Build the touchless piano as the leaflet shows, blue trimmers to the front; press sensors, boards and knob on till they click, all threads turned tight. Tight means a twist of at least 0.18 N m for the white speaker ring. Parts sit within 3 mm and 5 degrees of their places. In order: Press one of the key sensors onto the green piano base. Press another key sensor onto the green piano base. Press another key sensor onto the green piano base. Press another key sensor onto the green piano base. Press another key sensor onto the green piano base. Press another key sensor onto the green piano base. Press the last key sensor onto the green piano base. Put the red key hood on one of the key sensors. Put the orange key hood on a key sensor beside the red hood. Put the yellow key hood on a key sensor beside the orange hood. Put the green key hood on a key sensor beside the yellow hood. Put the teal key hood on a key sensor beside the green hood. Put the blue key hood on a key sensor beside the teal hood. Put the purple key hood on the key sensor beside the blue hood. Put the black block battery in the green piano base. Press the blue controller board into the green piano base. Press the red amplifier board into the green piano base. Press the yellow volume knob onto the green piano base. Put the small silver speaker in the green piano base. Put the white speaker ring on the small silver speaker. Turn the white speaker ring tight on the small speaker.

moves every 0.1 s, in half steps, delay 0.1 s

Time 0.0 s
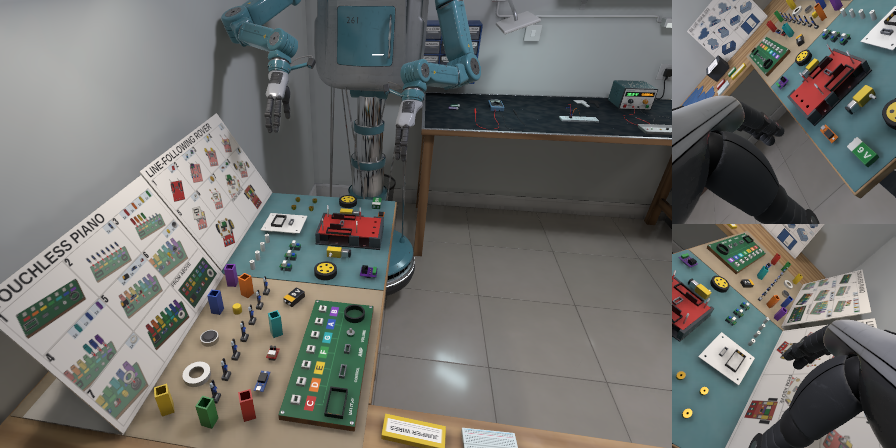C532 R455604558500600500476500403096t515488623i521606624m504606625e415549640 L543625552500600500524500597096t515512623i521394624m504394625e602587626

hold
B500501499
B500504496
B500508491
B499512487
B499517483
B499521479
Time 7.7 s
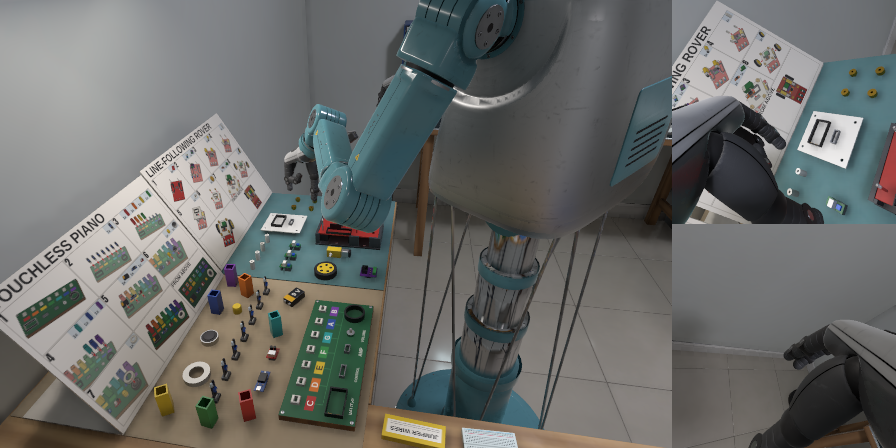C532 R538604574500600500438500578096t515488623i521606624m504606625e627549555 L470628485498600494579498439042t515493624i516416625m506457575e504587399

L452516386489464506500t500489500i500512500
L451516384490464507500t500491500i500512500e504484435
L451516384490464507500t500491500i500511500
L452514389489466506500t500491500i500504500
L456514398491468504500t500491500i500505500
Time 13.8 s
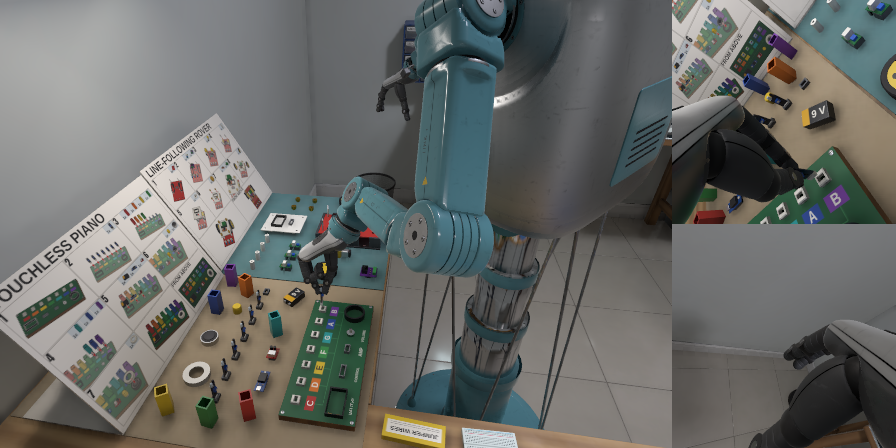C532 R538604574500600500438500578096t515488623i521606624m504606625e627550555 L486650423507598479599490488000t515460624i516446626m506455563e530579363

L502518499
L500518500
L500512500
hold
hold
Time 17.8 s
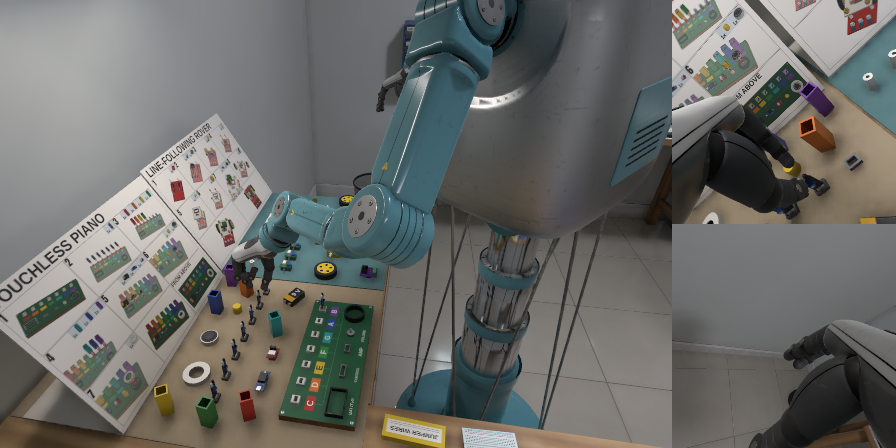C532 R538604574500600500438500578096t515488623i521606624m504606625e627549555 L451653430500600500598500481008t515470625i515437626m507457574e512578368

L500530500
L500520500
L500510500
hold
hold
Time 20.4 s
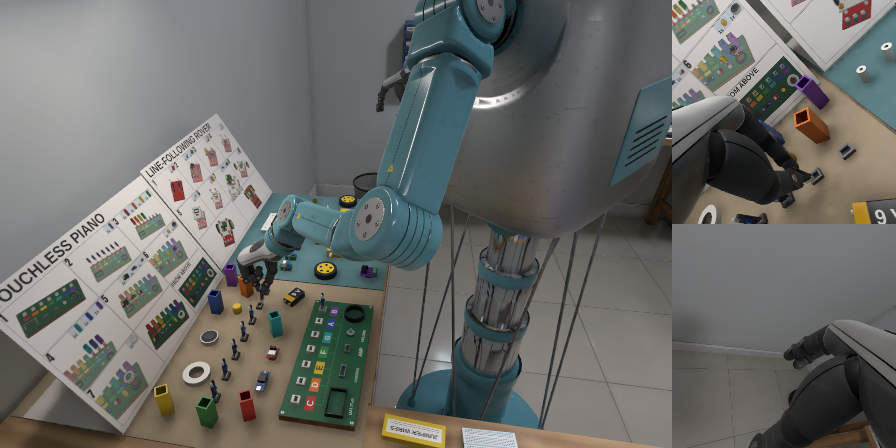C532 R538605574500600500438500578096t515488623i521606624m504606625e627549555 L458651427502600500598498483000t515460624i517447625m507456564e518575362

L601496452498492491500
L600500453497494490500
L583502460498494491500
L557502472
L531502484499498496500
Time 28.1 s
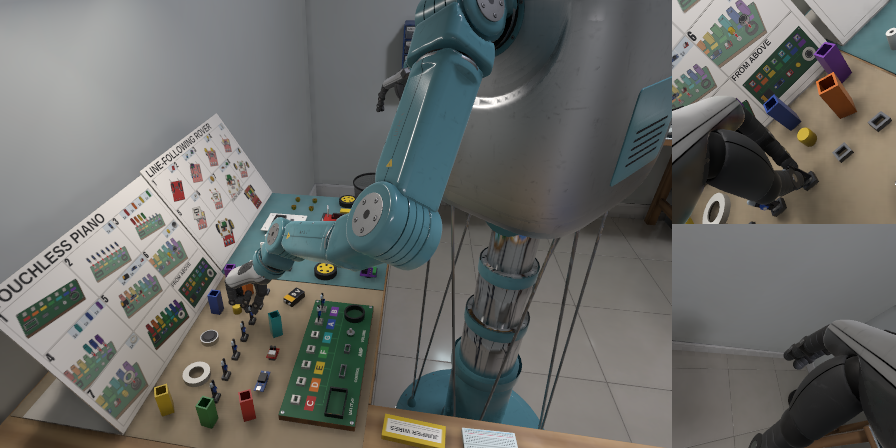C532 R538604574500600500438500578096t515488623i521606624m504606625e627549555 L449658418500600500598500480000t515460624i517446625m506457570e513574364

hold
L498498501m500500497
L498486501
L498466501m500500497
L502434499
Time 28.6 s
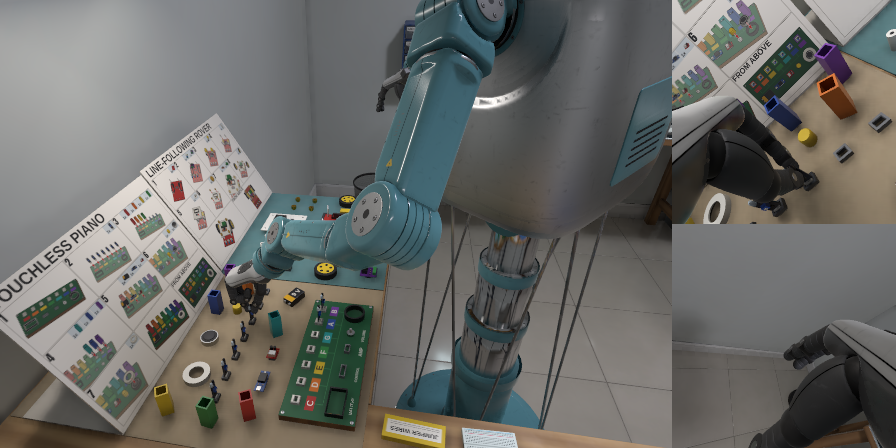C532 R538605574500600500438500578096t515488623i521606624m504606625e627549555 L449656418500600500598500481000t515460624i517446626m506457566e513573362

L514418495e490450457
L547436482499496496500t502491497m500499498
L583472468498492491500
L603500458497492490500
L606512455498492491500
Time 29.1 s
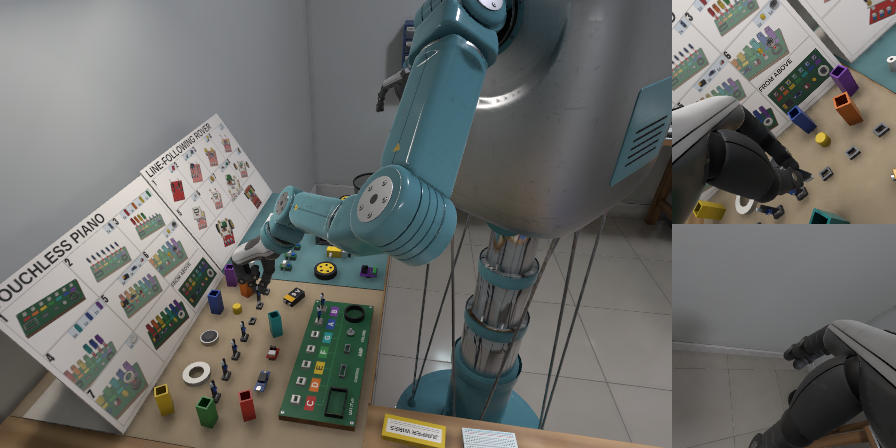C532 R538605574500600500438500578096t515488623i521606624m504606625e627549555 L461642414503600500599497484000t515459624i517446626m506456563e521564351

L602522459498492491500e575486474
L591528464498492491500
L559532476500496493500
L529530488
L509520496499500498500
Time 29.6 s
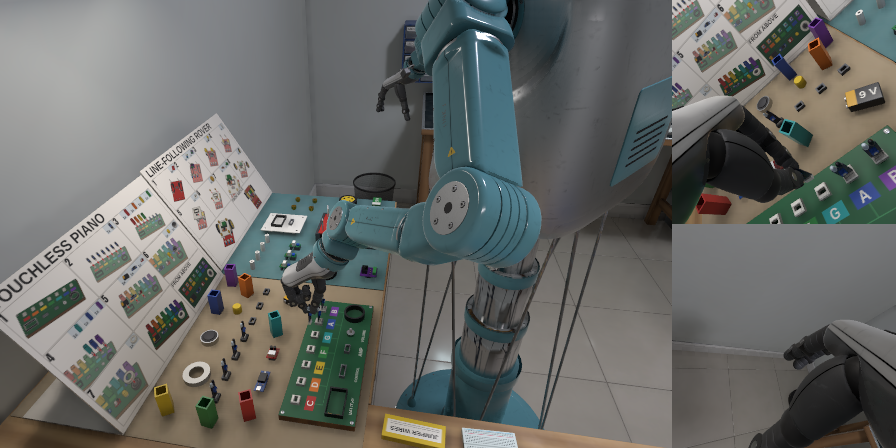C532 R538604574500600500438500578096t515488623i521606624m504606625e627549555 L482648405510600499599490489000t515460624i517446626m506456563e535562348

hold
L500502500
hold
hold
L499500498500496500500
L500502497500492500500
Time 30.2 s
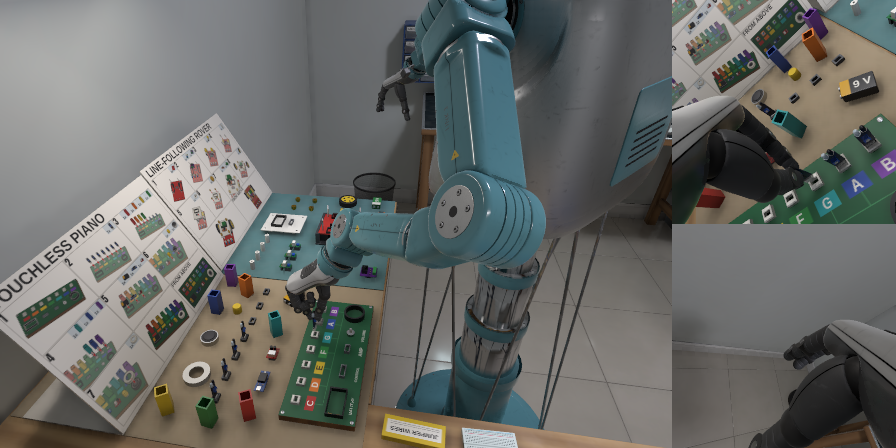C532 R538604574500600500438500578096t515488623i521606624m504606625e627549555 L483650404510599499599490490000t515459624i517446626m506456563e536563348

L499510498500492500500
L499516498
L500518500
L502516499t503491497m500499500
L502510499
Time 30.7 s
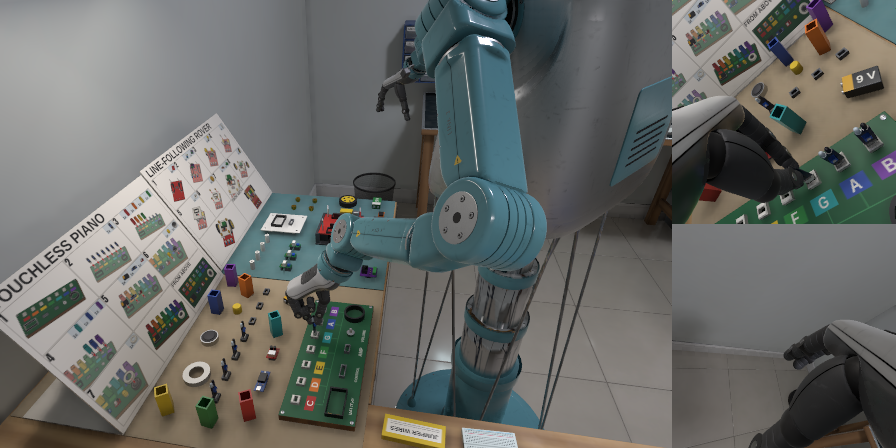C532 R538604574500600500438500578096t515488623i521606624m504606625e627549555 L483653404510599499599490494000t515459624i517446626m506455563e537566350

hold
hold
L502510499t503490497i501511496
L502514499t503489496i501512495
L502516496
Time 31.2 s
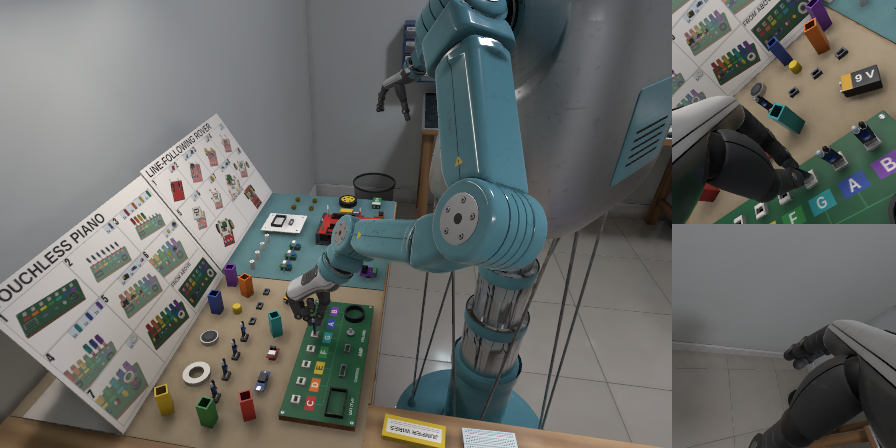C532 R538604574500600500438500578096t515488623i521606624m504606625e627549555 L483654405510599499599490494000t516459624i517447625m506455563e538566350

L502518496i502511496
L502518496t503488496
L502514496
hold
L502514496
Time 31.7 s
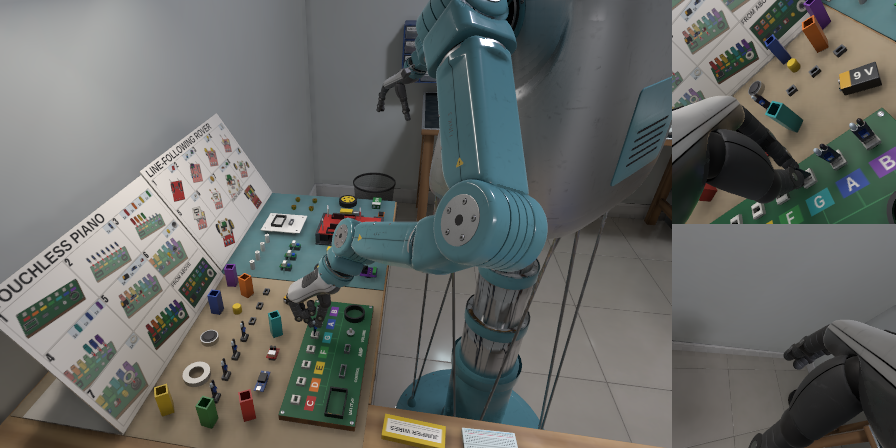C532 R538605574500600500438500578096t515488623i521606624m504606625e627549555 L483655404510600499599490494000t516460624i517447625m506455563e538567351

Lt500491497i501509497
Lt500490497i501510497m500501501
Lt501492497i501508497
L500506497t501493498i501506498m500501502
L499500498t501494498i501504498
L497498500t500498500i500502500m500499500
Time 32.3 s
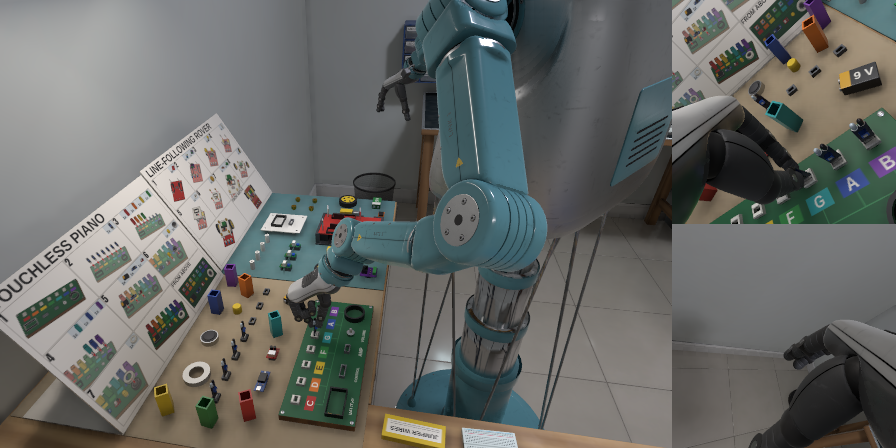C532 R538605574500600500438500578096t515488623i521606624m504606625e627550555 L483655404510599499599490494000t515461624i517447625m506456565e538567350

Lt499500500i499500500m500499499
L499498498t500501500i500499500m500500499
Lt500501500i500498500
Lt500502500i500497500
L500496500t500505500i499494500m500500501
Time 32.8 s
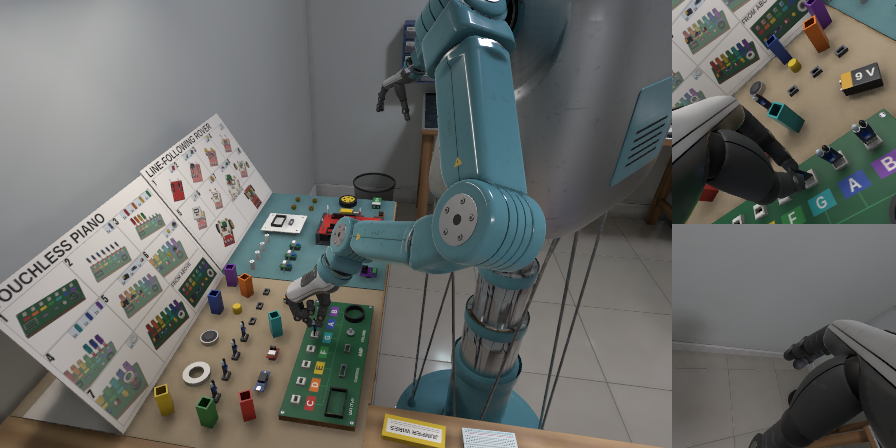C532 R538604574500600500438500578096t515488623i521606624m504606625e627549555 L483654404510599499599490494000t515463625i516445626m506455564e537566350

L500480500t500508499i499493499m500500502
L493464500t500505500i499494500m500501507e485478484
L462458503501504504500m500500505
L429466506502508506500m500499504
L400482507500512507500m500500502
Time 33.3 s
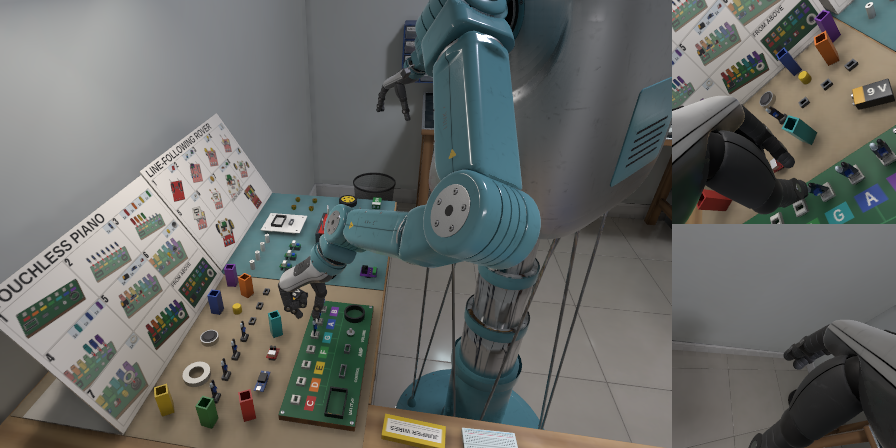C532 R538604574500600500438500578096t515488623i521606624m504606625e627550555 L475646405508600499599492491008t515470625i515437626m507456570e531562348

L388500507502512509500m500500502
L388508507503512510500m500500502e421500522
L399510506502510509500m500500502
L428514504500508507500
L460518503m500500502
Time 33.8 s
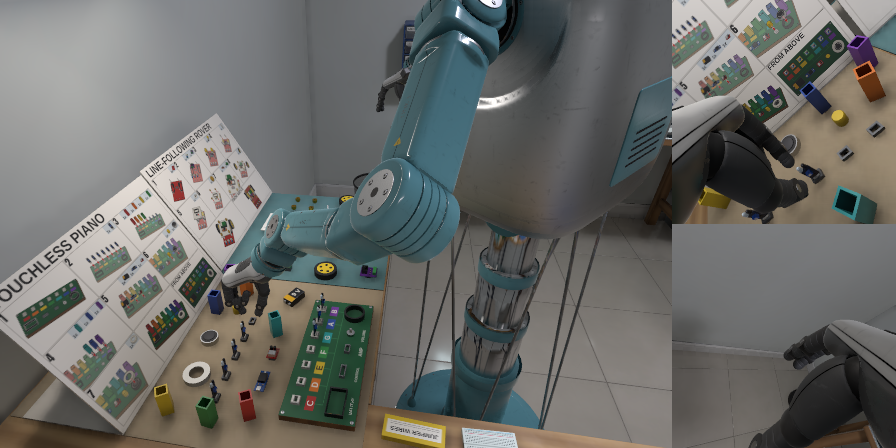C532 R538604574500600500438500578096t515488623i521606624m504606625e627550555 L449648406501600500598499481008t515469625i515437626m507456573e512562353

L483514500m500500501
hold
hold
hold
L503508500
L503516500
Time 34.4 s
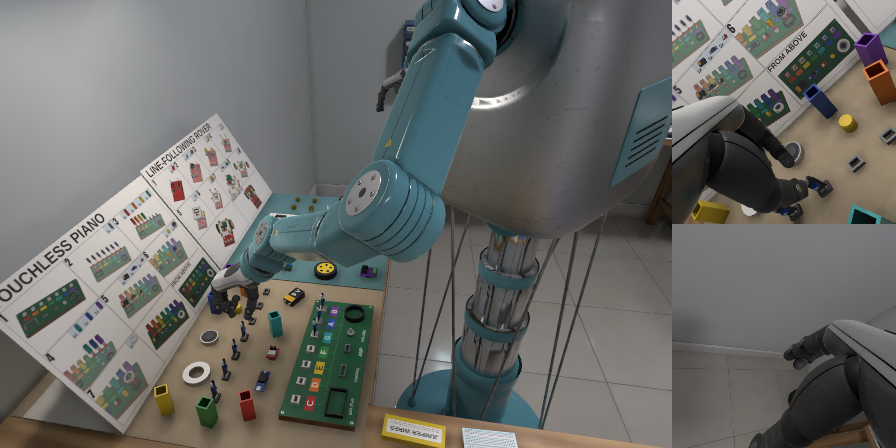C532 R538604574500600500438500578096t515488623i521606624m504606625e627550555 L446650406500600500598500481008t515469625i515437626m507456574e512564355

L501526502
L501534502
L500530500
L500522500
hold
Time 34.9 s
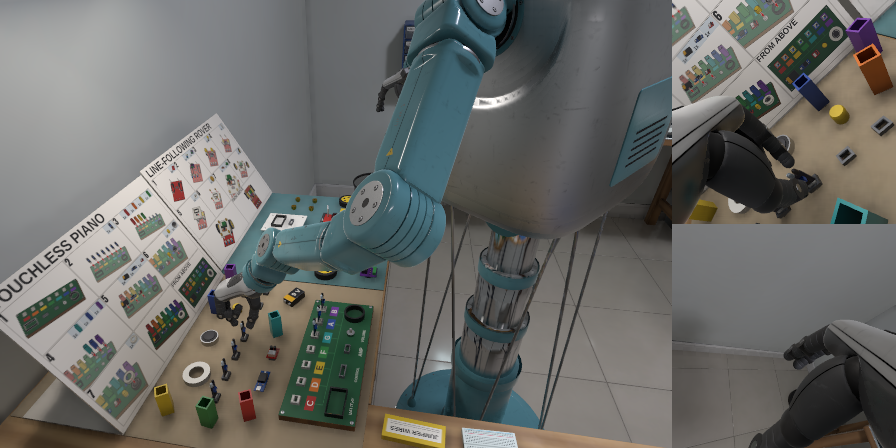C532 R538604574500600500438500578096t515488623i521606624m504606625e627550555 L447657407500600500598500481008t515469625i515437626m507456574e513569358

hold
hold
Lt501494500i501506500
hold
Lt500494500i500506500
Lt500494500i501506500
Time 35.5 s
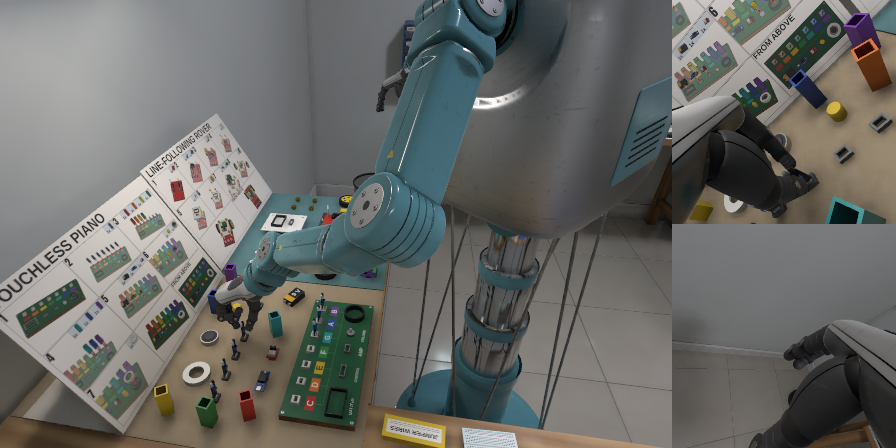C532 R538604574500600500438500578096t515488623i521606624m504606625e627550555 L447658407500600500598500481001t515465625i516442626m507456574e513569358

Lt500495500i501506500
Lt500498499i501504499
Lt501494497i501506497m500501499
L500502500t501489496i501508496m500500497
Lt501487496i501505498
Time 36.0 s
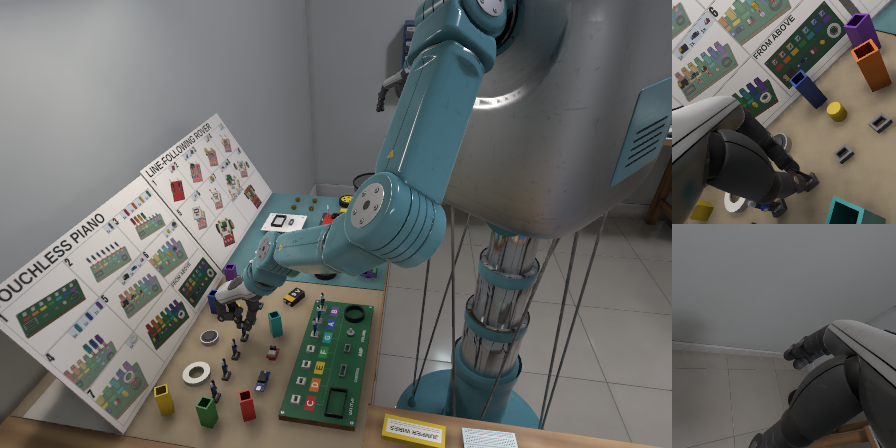C532 R538604574500600500438500578096t515488623i521606624m504606625e627550555 L447658407500600500598500481000t515464625i517449625m507456573e513569358

Lt501489497i501504498m500500497
Li501503498m500500497
Li500503498m500500497
hold
L500494500i500503498m500500497
